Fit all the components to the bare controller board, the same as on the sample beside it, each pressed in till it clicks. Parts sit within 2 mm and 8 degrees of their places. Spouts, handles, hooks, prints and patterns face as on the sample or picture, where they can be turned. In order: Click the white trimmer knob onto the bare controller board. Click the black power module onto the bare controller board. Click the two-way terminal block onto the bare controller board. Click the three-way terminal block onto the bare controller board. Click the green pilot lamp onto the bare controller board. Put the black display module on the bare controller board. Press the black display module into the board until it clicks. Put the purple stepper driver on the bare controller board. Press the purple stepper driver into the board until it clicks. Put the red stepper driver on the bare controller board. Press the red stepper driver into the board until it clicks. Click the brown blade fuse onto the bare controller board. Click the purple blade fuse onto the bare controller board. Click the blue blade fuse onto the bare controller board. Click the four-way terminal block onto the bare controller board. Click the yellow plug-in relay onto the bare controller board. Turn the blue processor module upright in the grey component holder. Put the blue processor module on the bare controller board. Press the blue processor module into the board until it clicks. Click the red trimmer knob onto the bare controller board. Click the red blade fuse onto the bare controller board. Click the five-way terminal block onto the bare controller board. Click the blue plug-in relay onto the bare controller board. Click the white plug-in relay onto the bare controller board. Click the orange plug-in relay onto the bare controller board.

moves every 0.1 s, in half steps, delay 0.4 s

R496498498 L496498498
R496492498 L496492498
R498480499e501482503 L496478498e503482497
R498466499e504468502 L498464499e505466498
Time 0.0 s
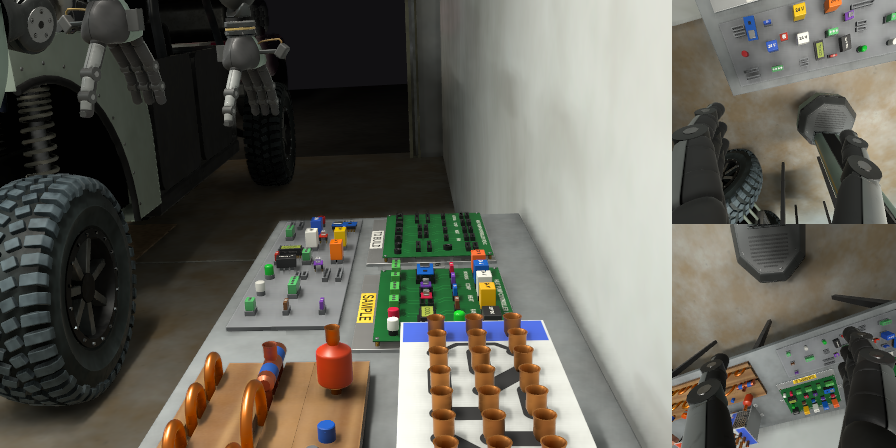C515 R416523539500600500539500592126t500425645i523574647m500574647r477574647e373435479 L455541623501600500461501408126t500576645i523426647m500426647r477426647e398439663

R496462498e504462502 L498462499e505462498
R494472498e504474502 L496474498e505474498
Re503488503 L496486498
hold
R498500499
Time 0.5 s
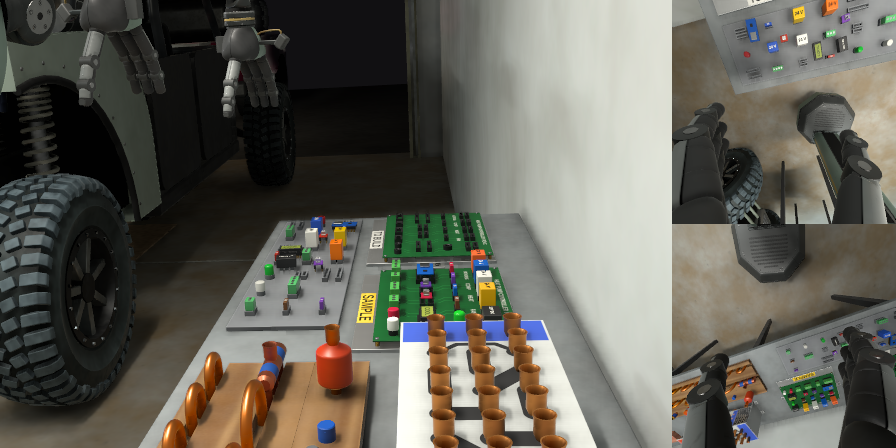C515 R416518539500600500539500592126t500425645i523574647m500574647r477574647e373431479 L455536623501600500461500408126t500576645i523426647m500426647r477426647e398435663

hold
hold
B501501500
B506504500
B516509500
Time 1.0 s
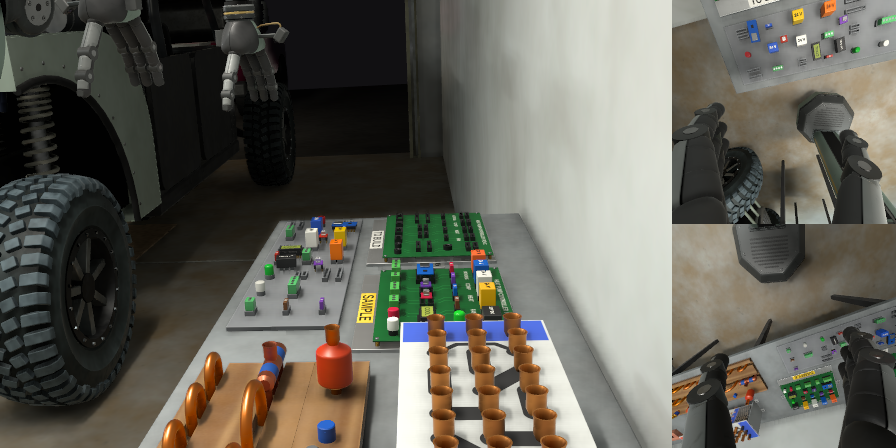C515 R416515539500600500539500592126t500425645i523574647m500574647r477574647e373427479 L455534623500600500461500408126t500576645i523426647m500426647r477426647e398432663

B527516501
B537523501
B544527501
B550530501
B553532502
B553532502
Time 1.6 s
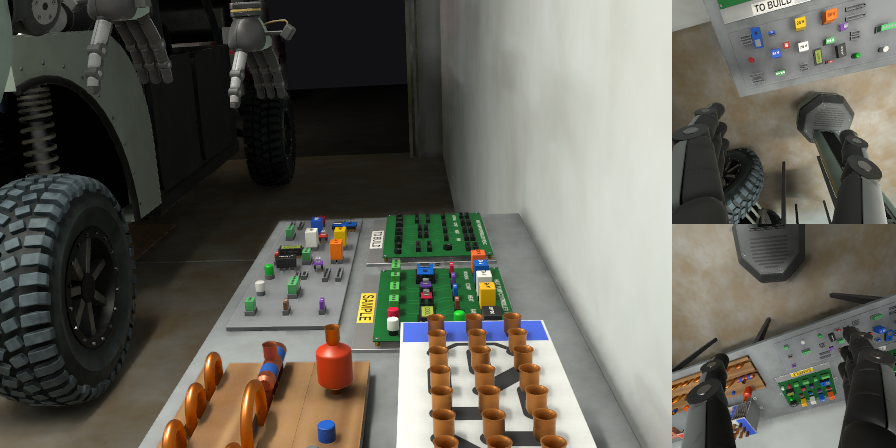C515 R422515539501600500538500592126t500425645i523574647m500574647r477574647e380427480 L461533624501600500461501408126t500576645i523426647m500426647r477426647e405432664

B551531501
B545528501
B539524501
B532519501
B522513501
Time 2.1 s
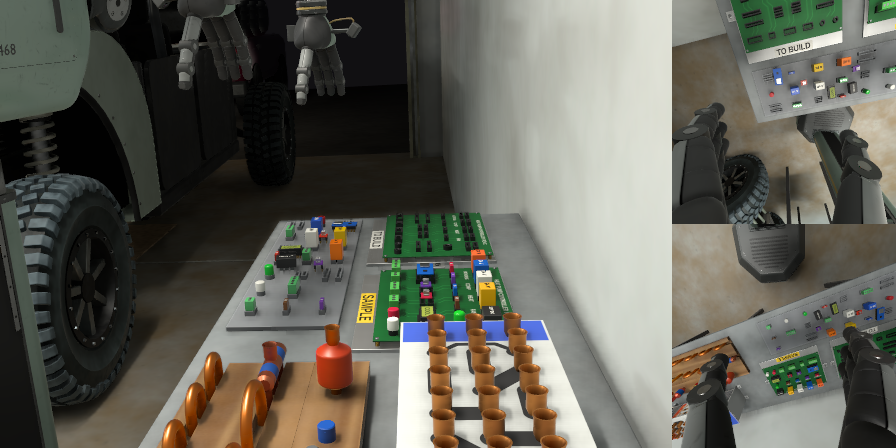C515 R455515545500600500538500593126t500425645i523574647m500574647r477574647e411427485 L493534629500600500462500408126t500576645i523426647m500426647r477426647e435432669

B511507500
hold
hold
hold
hold
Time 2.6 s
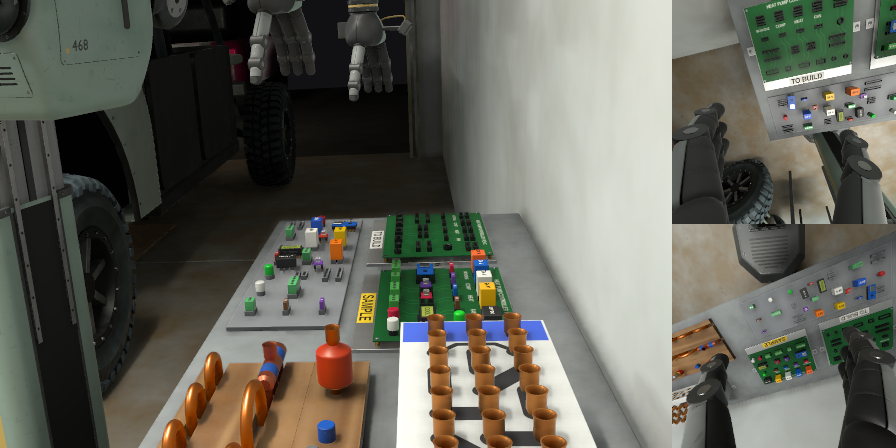C515 R478516549500600500538500593126t500425645i523574647m500574647r477574647e434427488 L516534633500600500462500408126t500576645i523426647m500426647r477426647e457432673

hold
hold
hold
hold
hold
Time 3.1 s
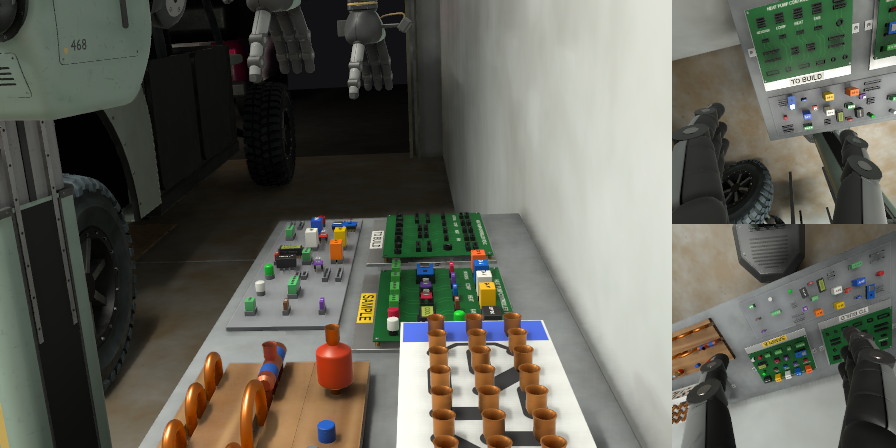C515 R477515549501600500538500593126t500425645i523574647m500574647r477574647e435427489 L515533633501600500462501408126t500576645i523426647m500426647r477426647e458432673

hold
Li500498499r500498499
Li500490495r500490495
Li500486493r500486493
Li500480489r500480489
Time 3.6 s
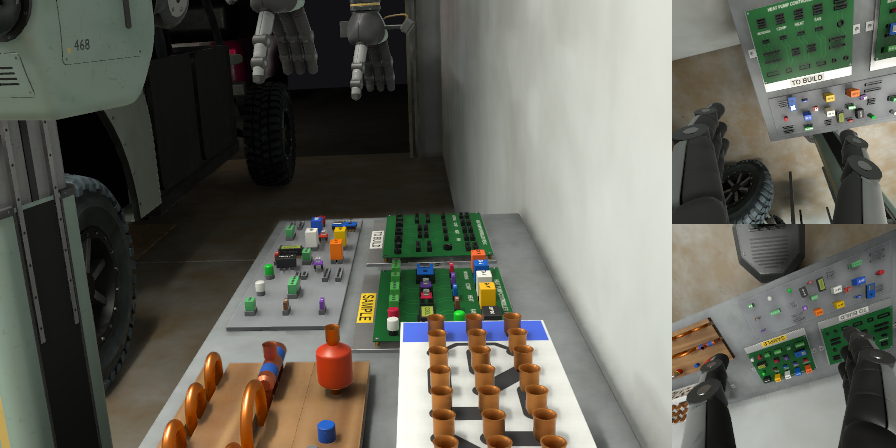C515 R478515549500600500538500593126t500425645i523574647m500574647r477574647e435427489 L516533633500600500462500408126t500576645i523426647m500426647r477426647e458432673

Li500485491r500485491
Li500487491r500487491
Li500491493r500491493
hold
hold
